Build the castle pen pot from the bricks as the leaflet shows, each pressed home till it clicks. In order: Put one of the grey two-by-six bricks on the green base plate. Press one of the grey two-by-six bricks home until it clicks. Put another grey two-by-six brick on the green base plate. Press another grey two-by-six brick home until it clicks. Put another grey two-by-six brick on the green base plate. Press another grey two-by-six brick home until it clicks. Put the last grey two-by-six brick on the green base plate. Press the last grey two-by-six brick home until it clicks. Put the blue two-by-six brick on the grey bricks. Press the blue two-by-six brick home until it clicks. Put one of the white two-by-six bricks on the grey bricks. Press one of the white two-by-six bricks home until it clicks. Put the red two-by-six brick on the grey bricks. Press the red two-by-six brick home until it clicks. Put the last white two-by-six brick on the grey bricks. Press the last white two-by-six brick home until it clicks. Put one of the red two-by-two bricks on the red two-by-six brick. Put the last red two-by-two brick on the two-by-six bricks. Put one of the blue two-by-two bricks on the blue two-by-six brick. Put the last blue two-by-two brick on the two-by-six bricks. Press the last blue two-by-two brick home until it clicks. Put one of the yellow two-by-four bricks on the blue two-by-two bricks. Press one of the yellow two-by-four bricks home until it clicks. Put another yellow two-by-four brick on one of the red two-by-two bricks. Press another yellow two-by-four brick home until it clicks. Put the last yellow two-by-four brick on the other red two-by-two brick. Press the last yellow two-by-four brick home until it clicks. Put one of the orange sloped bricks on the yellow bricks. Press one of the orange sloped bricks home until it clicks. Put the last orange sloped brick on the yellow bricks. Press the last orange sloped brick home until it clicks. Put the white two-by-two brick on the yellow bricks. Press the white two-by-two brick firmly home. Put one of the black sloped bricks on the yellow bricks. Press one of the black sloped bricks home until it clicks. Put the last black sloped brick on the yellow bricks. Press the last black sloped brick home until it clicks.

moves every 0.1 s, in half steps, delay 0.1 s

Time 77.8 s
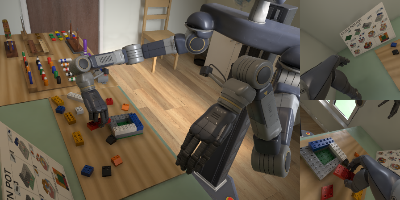C533 R465662444500600500560500420026t515526624i524566625m506567625r490540562l479540555e494619521 L540610357500600500575500566096t515512623i521394624m504394625r487393622l472396602e602623370

R521482515500576500500t504528490r500500497l500500498e538532575
R523486514500582500500t503526491i497485495m499487495r500500497l500500498e544530573
R523488514500584500500t503523493i497487496m499489496l500501498e545530562
R523490514498584501500t503521494r500501498l500501498e541528551
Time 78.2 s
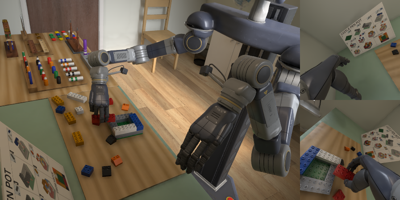C533 R469659448500600501504501400026t515526624i524566625m507567625r490540559l479540553e503626537 L540610357500600500575500566096t515512623i521394624m504394625r487393622l472396602e602623371

R523492514498584501500t503520495i498488497m499490497
R523494514500586500500t502519495m499491497r500501499l500501499
R523496514500586500500i499489497r499501499
R521498515500584500500m500492497l500501499
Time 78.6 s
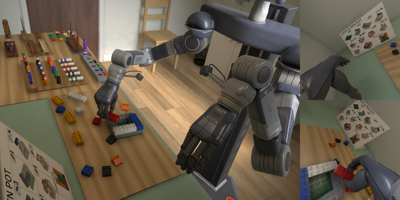C533 R474658451499600500443500418026t515525624i523566626m506566625r490541557l478541551e511632543 L540610357500600500575500566096t515512623i521394624m504394625r487393622l472396602e602623370

R518502514500580500500
R516510512500566500500r500501499
R513514509500548500500e506518476
R507510504500526500500e500506485
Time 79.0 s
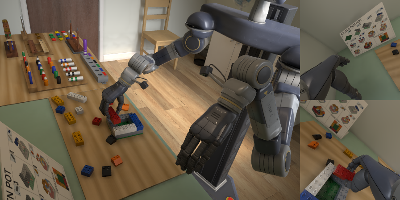C533 R477660453500600500411499455026t515525624i524566626m506566625r490542556l478542551e514639537 L540610357500600500575500566096t515512623i521394624m504394625r487393622l472396602e602623370

hold
hold
R502500501502500499500
hold
